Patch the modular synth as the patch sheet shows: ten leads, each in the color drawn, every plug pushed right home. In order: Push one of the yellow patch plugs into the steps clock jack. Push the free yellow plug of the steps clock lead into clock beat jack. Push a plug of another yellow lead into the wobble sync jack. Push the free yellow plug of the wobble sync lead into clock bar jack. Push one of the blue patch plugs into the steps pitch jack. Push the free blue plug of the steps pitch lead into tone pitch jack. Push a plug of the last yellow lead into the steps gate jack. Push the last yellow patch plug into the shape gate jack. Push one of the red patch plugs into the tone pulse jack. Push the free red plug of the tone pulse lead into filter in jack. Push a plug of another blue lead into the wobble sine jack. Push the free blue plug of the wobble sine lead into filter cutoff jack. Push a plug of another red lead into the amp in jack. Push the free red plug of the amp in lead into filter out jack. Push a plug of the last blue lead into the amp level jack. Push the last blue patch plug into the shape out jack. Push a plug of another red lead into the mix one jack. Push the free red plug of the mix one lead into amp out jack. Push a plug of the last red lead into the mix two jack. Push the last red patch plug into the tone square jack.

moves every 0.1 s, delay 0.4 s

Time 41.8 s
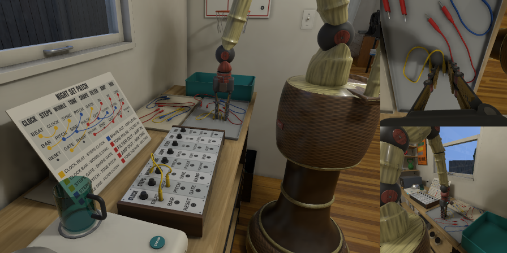C525 R535616531500600500599500486024e574449528

hold
hold
hold
hold
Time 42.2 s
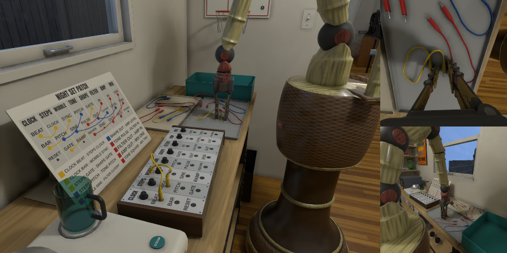C525 R535616531500600500599500486024e574449528

hold
hold
hold
hold
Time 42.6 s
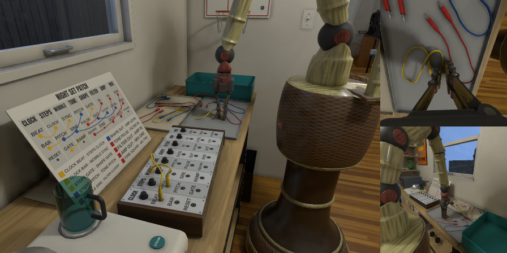C525 R535616531500600500599500486009e573449528

hold
hold
hold
hold
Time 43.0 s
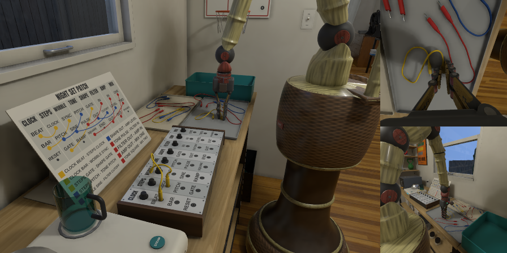C525 R535616531500600500599500486008e573449528

hold
hold
hold
hold
